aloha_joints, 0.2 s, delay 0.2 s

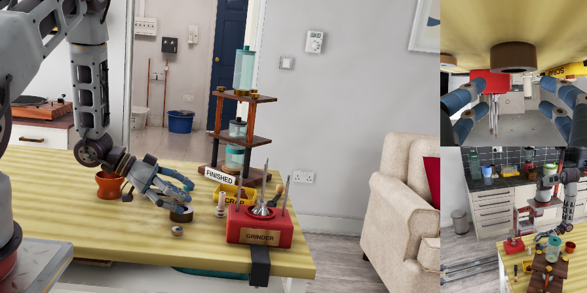R joints 4 56 115 89 -65 -99, 702 -262 61, 2 -91 -42, 100 1 2, 68, tips 18 -42 146, 18 41 146, -18 42 146, -18 -42 146. Torso joints 507. Base. Camera -230 -342 454, 96 0 -26, 3 -100 10
[0.073, 0.976, 2.013, 1.549, -1.128, -1.721, 0.54, 0.018, -0.042, 0.146, 0.018, 0.041, 0.146, -0.018, 0.042, 0.146, -0.018, -0.042, 0.146, 0.507, 0.000, 0.000, 0.000]

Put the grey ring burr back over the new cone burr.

[0.075, 1.012, 1.995, 1.539, -1.129, -1.702, 0.54, 0.018, -0.041, 0.146, 0.018, 0.041, 0.146, -0.018, 0.041, 0.146, -0.018, -0.041, 0.146, 0.507, 0.000, 0.000, 0.000]
